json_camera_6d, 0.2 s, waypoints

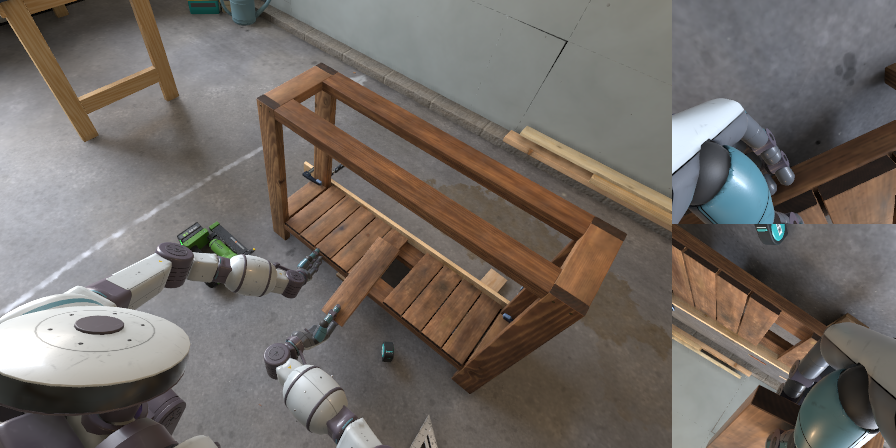R 6 288 1273, 62 -78 5, 25 26 93, 13, tips 22 38 153, 30 71 155, 6 73 154. L -85 138 1673, 50 -68 54, 6 -59 -81, 30, tips 22 -33 153, 30 -83 154, 5 -83 154. Base. Camera 1585, 6 -59 -80
{"right": {"position": [0.006, 0.288, 1.273], "rotation": [0.742, 0.566, -0.359, 0.253, 0.260, 0.932], "gripper": 0.013, "thumb": [0.022, 0.038, 0.153], "index": [0.030, 0.071, 0.155], "middle": [0.006, 0.073, 0.154]}, "left": {"position": [-0.085, 0.138, 1.673], "rotation": [-0.865, -0.436, 0.250, 0.063, -0.587, -0.807], "gripper": 0.030, "thumb": [0.022, -0.033, 0.153], "index": [0.030, -0.083, 0.154], "middle": [0.005, -0.083, 0.154]}, "base": [0.000, 0.000, 0.000]}

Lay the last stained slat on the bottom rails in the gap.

{"right": {"position": [0.028, 0.290, 1.320], "rotation": [0.745, 0.561, -0.361, 0.235, 0.285, 0.929], "gripper": 0.000, "thumb": [0.026, 0.069, 0.141], "index": [0.029, 0.052, 0.147], "middle": [0.007, 0.065, 0.150]}, "left": {"position": [-0.084, 0.137, 1.673], "rotation": [-0.865, -0.435, 0.249, 0.061, -0.585, -0.809], "gripper": 0.031, "thumb": [0.021, -0.033, 0.153], "index": [0.030, -0.083, 0.154], "middle": [0.005, -0.087, 0.156]}, "base": [0.000, 0.000, 0.000]}
